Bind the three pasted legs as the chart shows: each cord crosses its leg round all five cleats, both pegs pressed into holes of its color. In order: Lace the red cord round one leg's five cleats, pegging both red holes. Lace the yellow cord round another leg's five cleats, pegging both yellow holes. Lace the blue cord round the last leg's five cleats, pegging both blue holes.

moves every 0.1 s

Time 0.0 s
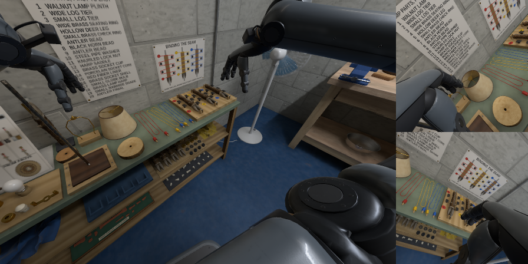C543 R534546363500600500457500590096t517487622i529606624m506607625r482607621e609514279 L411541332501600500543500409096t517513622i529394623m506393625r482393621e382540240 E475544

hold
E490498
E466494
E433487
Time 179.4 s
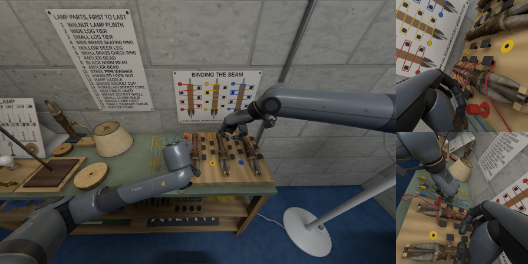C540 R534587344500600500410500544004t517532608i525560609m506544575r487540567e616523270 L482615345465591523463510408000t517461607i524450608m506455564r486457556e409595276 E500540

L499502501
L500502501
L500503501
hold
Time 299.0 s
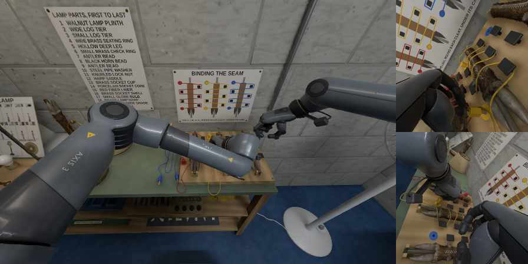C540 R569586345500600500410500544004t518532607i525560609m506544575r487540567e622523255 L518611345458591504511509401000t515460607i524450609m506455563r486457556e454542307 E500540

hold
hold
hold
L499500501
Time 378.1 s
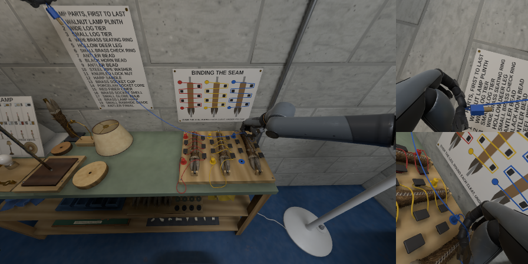C540 R562610372505600504452499588000t516542608i524549609m506545563r486543557e613527276 L395484373465564568452551428000t517461607i524451609m506455563r486457557e391542279 E500540

R455502499499501501500e486501518 L481487492503497501500
R457491500e485495516 L486490493503497501500
R472473503499501502500 L487492494
R487458506 L487492494502498501500
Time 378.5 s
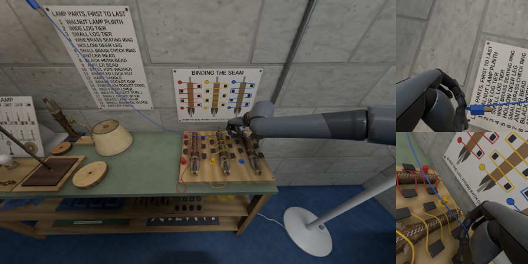C540 R546609371504600503453500588000t516542608i524549609m506545563r486543557e608526282 L388480370462561569455553428000t517461607i524451609m506455563r486457557e390540277 E500540

R497450508499501501500 L488491493502497501500
R500449508499501501500 L490493494502498501500
R500450509499501502500e495483496
R500450509 L500501501500500500500
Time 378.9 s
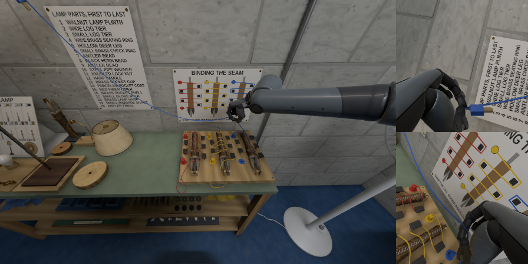C540 R544585376501600502455499589000t516542608i524549609m506545563r486543557e606519281 L383477368459559570456554429000t517461607i524451609m506455563r486457557e389539276 E500540

R500450509499500501500 L505503503
R500452508499501501500 L507503503499501499500
R500460507499501501500 L506503502
R500471505e493491502 L503502501499501500500
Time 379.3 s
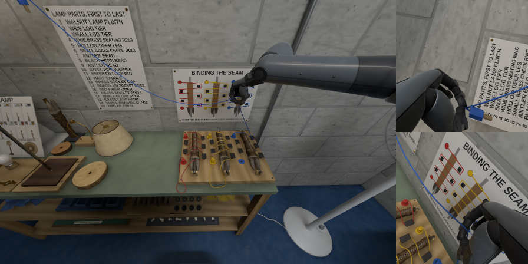C540 R544565379500600500456500590000t516542608i524549609m506545563r486543557e603514281 L385478369460560570456554428000t517461607i524451609m506455563r486457557e389540277 E500540

R500484503
hold
L501500500
hold
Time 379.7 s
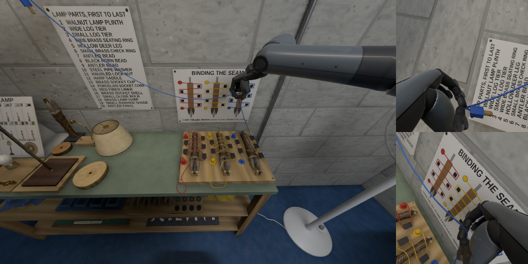C540 R544562380500600500456500590000t516542608i524549609m506545563r486543557e602513281 L386479369460560569455553428000t517461607i524451609m506455563r486457557e389540277 E500540

hold
hold
hold
hold
